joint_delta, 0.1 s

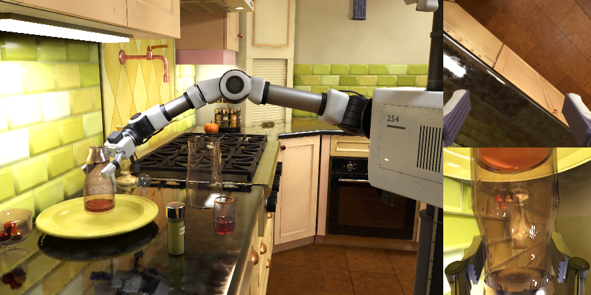R joints 111 33 46 63 -48 -103, 808 -489 164, 76 44 -47, -49 87 1, 65. L joints 154 0 50 0 -104 0, 565 246 515, 0 0 -100, 0 100 0, 96. Torso joints 708. Camera 1026 627 451, -47 -86 -20, -88 48 0

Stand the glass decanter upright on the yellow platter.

R472496487514497492485 L503501504500501500500
